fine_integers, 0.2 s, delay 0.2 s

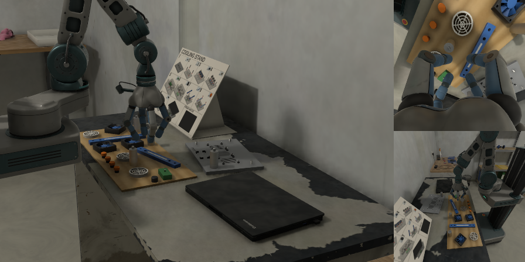R 404 0 110, 0 0 -100, 98 -21 0, 49, tips 0 -34 158, 35 0 158, 0 34 157, -34 0 157. Base. Camera -309 -1392 641, 51 80 -32, 84 -54 1
40421,-42,10961,-24460,-19713,-75,4942,0,-3408,15771,3482,0,15777,0,3434,15719,-3443,0,15744,0,0,0

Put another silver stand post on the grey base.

36495,3586,11050,-19216,-24834,56,4964,0,-3402,15774,3564,0,15772,0,3471,15704,-3529,0,15741,-2,0,0
